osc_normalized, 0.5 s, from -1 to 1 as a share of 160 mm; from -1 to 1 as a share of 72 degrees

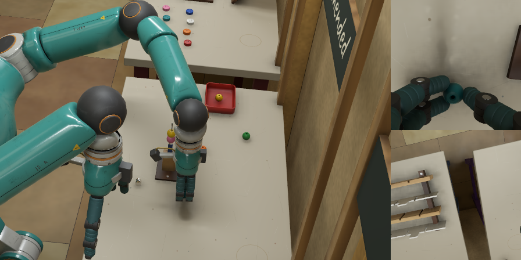R 498 -263 307, 0 0 -100, 0 100 0, 126, tips 0 -75 146, 12 74 147, -12 74 147. L 572 81 35, 0 0 -100, -22 97 0, 11, tips 0 15 145, 12 -14 146, -12 -13 146. Base. Camera 741 -940 1150, -11 74 -66, 97 22 8

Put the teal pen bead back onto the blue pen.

[0.000, 0.000, 0.000, 0.000, 0.000, 0.000, -1.00, 0.000, 0.000, 0.000, 0.000, 0.000, 0.000, 0.000, 0.000, 0.000, -0.134, 0.223, 0.625, 0.000, 0.000, 0.029, 1.00, 0.000, 0.000, 0.000, 0.000, 0.000, 0.000, 0.000, 0.000, 0.000, 0.000, 0.000, 0.000]
